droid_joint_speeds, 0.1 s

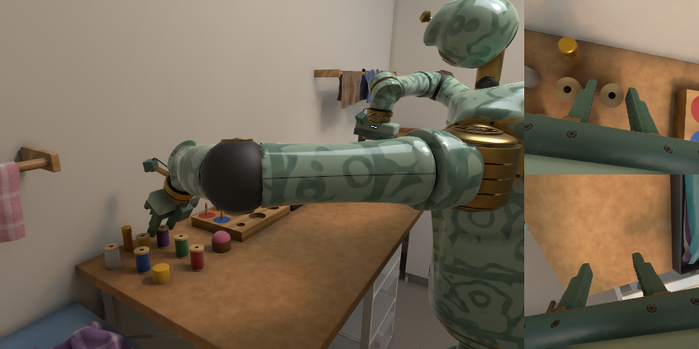R joints 132 55 -102 136 -109 103 -43, 387 -205 1002, 14 0 -99, 99 -1 14, 55. L joints 105 50 -102 87 -129 62 28, 683 317 908, 58 -1 -82, -3 -100 0, 41. Torso joints 242. Base. Camera 48 774 1238, 58 -77 -26, -80 -60 -1

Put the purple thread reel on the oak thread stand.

[0.00, 0.01, 0.00, 0.00, 0.00, 0.00, 0.00, 0.50, -0.07, -0.02, 0.00, -0.04, -0.03, -0.06, 0.03, 0.63, 0.000, 0.000, 0.000, 0.00]
